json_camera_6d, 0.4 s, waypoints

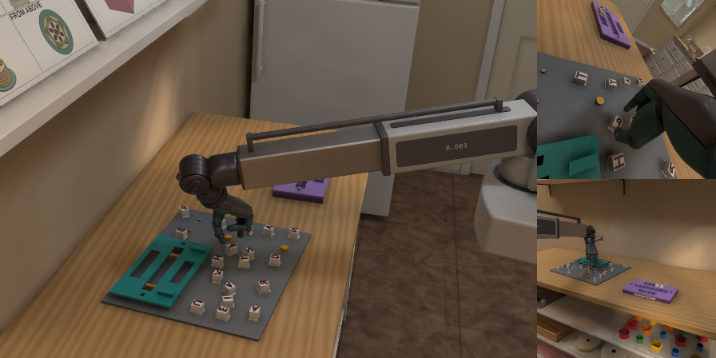R -88 136 1685, -5 89 46, 82 -23 53, 16, tips 15 23 122, 15 72 123, 6 36 86, -8 31 79, -18 32 70. Base. Camera 1753, 5 -89 -46
{"arm": {"position": [-0.088, 0.136, 1.685], "rotation": [-0.569, -0.407, 0.715, 0.821, -0.225, 0.525], "gripper": 0.016, "thumb": [0.015, 0.023, 0.122], "index": [0.015, 0.072, 0.123], "middle": [0.006, 0.036, 0.086], "ring": [-0.008, 0.031, 0.079], "little": [-0.018, 0.032, 0.070]}, "base": [0.000, 0.000, 0.000]}

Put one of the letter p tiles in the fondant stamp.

{"arm": {"position": [-0.089, 0.141, 1.687], "rotation": [-0.568, -0.404, 0.717, 0.821, -0.224, 0.525], "gripper": 0.015, "thumb": [0.015, 0.025, 0.122], "index": [0.015, 0.069, 0.123], "middle": [0.006, 0.036, 0.086], "ring": [-0.008, 0.031, 0.078], "little": [-0.018, 0.033, 0.071]}, "base": [0.000, 0.000, 0.000]}
